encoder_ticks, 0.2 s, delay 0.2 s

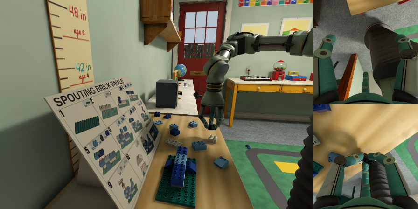R joints 99 56 -119 113 -117 80 29, 438 -307 60, 0 0 -100, -100 -9 0, 14, tips 0 -14 146, 13 7 146, -14 8 146. L joints 106 31 -71 124 -110 131 -33, 344 111 326, 0 0 -100, 10 -100 0, 142, tips 0 82 147, 71 -41 147, -71 -41 147. Torso joints 319. Base. Camera 676 350 334, -1 -96 -27, -100 1 0
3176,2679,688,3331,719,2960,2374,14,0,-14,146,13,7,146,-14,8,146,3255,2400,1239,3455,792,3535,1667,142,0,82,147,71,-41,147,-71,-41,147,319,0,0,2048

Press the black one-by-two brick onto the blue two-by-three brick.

3169,2475,739,3159,799,2986,2479,0,0,-5,141,-1,0,139,-1,0,139,3259,2400,1240,3452,795,3537,1665,142,0,82,147,71,-41,147,-71,-41,147,316,0,0,2048
